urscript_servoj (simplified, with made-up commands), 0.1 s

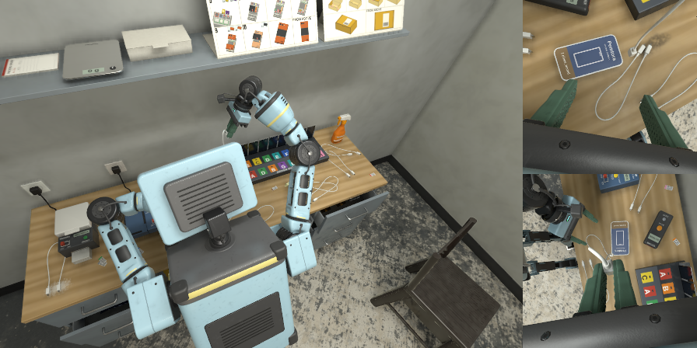R joints 163 30 -95 61 -41 106 136, 503 -171 1312, -1 42 -91, 100 0 -1, 10. L joints 133 18 -89 121 78 -75 68, 420 -41 1010, 37 -30 -88, -63 -78 1, 77. Torso joints 385. Base. Camera -233 69 2036, 54 -30 -78, -41 -91 6
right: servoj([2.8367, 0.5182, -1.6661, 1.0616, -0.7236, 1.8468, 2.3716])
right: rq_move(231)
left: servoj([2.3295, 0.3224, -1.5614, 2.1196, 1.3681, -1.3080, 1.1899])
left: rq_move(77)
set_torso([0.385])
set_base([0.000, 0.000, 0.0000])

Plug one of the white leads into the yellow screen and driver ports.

right: servoj([2.8354, 0.5190, -1.6665, 1.0635, -0.7236, 1.8454, 2.3721])
right: rq_move(255)
left: servoj([2.3169, 0.2980, -1.5620, 2.1069, 1.3434, -1.3012, 1.1902])
set_base([0.000, 0.000, 0.0001])
